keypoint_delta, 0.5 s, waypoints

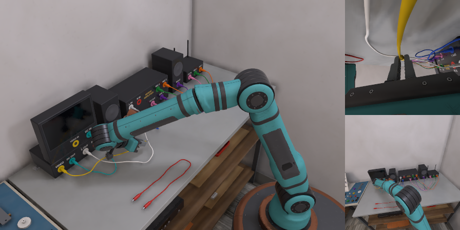R -145 900 1006, 53 63 57, -72 -2 69, 11. Camera 955, -1 60 80, 100 2 0

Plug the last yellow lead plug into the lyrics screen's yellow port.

R514430455395524544401520513
